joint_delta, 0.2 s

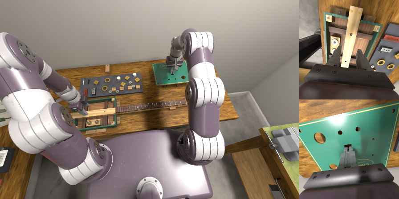R joints 6 54 10 69 0 46 -6, 568 -238 96, 1 0 -100, 0 100 0, 3. L joints 22 26 18 118 0 19 -113, 356 310 108, -2 -1 -100, 100 0 -2, 47. Torso joints 794. Base. Camera 7 -8 782, 47 -6 -88, -14 -99 0

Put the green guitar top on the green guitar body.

R500494493497500520501513 L500501500499500501501500 B500500500
